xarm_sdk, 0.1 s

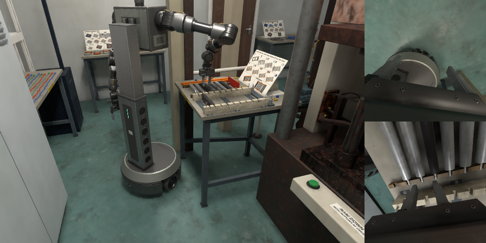R 290 -402 953, 0 0 -100, 82 -58 0, 36. L -20 385 562, 0 0 -100, 98 17 0, 110. Base. Camera -1109 -1338 1549, 67 57 -48, 64 -77 -2
right.set_servo_cartesian([290.1, -402.5, 953.3, 180.0, 0.0, 54.9])
right.set_gripper_position(280)
left.set_servo_cartesian([-20.1, 385.0, 561.5, -179.8, 0.2, 100.1])
left.set_gripper_position(850)
base.move(0.0, 0.0, 0.0)

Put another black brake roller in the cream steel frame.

right.set_servo_cartesian([332.9, -368.9, 953.2, 180.0, 0.1, 55.0])
left.set_servo_cartesian([-19.8, 384.9, 561.6, -179.8, 0.2, 100.1])
base.move(0.3, 0.0, 0.0)
